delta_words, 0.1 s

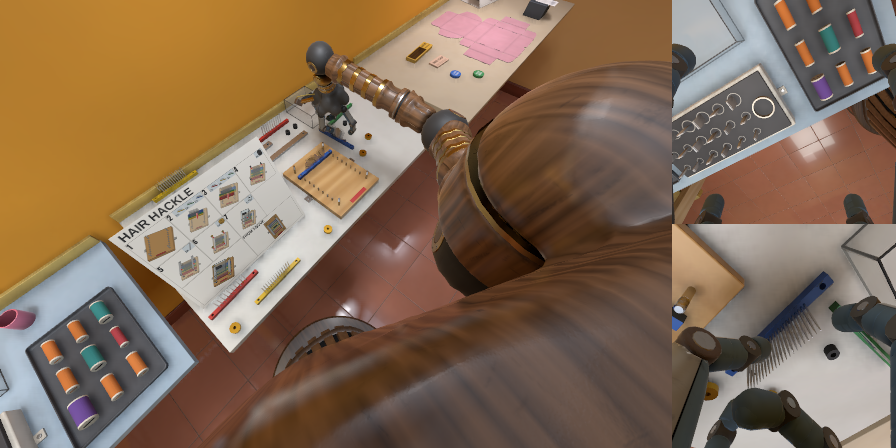R 1 684 828, 16 97 20, 60 -26 76, 0, tips 0 -30 179, 70 0 179, 0 -26 114, -70 0 179. L -725 431 -100, 0 100 0, 44 0 90, 195, tips 0 110 179, 110 0 179, 0 -110 179, -110 0 179. Base. Camera 767, 0 88 48, 100 0 0

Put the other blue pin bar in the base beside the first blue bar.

R down 2i500500500m500500500r500500500 L right 0 B500500500
